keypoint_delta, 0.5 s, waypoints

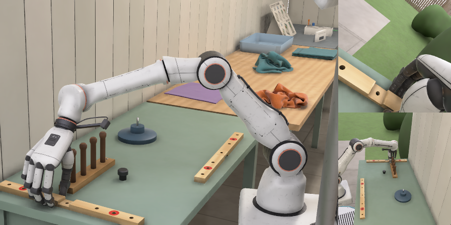R -299 727 1469, -1 100 0, -44 0 -90, 40, tips 21 34 176, 29 96 178, 6 95 178, -18 95 173, -39 98 155. Camera 1548, 1 30 95, 100 -4 0

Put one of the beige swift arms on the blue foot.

R500501500497501494503501506t500500500i500492500m500498500r500495500l501488500
